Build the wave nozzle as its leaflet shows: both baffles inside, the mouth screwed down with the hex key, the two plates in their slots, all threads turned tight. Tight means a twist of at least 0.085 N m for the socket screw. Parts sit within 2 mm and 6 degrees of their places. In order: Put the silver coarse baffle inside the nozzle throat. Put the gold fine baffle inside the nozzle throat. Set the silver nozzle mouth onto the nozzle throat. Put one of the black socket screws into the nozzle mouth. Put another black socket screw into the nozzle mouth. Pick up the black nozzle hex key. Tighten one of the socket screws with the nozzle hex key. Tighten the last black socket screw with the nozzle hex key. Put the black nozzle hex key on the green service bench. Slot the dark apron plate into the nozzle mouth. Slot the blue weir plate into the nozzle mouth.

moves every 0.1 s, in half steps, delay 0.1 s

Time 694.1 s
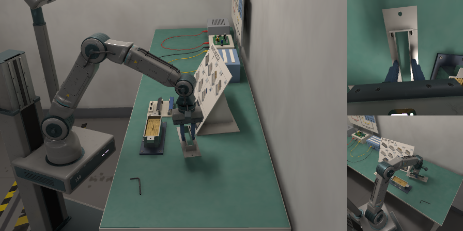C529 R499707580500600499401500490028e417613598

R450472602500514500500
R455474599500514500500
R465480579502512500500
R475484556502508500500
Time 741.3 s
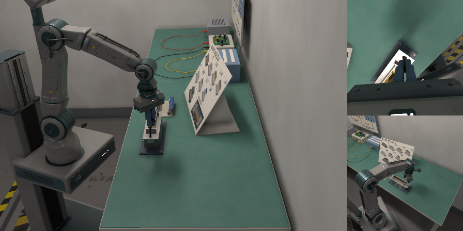C529 R467692577500600499411499455005e386602595

R488502498502618500500
R487502502500618500500
R487502506500618500500
R488502508500620500500
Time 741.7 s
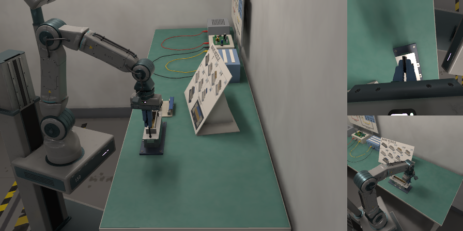C529 R464692577500600499409500541005e384602595

R490502508502620500500
R494502511502618500500
R496502511500610500500
R498502508500568500500
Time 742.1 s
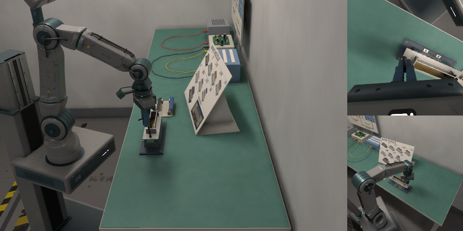C529 R463692579500600500474500597005e382601596

R499502504500524500500
hold
R500502500
R500502500502500500525
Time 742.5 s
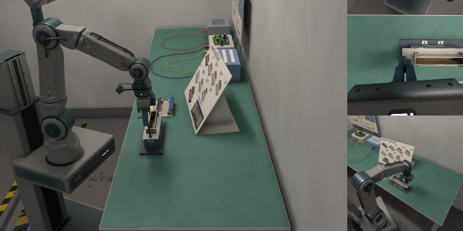C529 R462692580500600499494501600005e382601596

hold
hold
hold
R500498498500490500540
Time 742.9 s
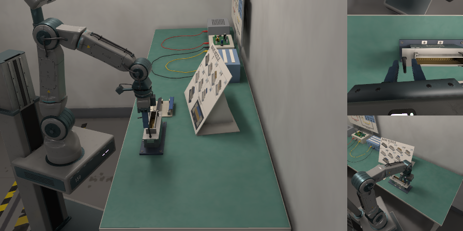C529 R462692580500600500495500600030e382601596

R501498494500450500540
R502500490500406500540
R504500489500386500530
R508500489500382500500
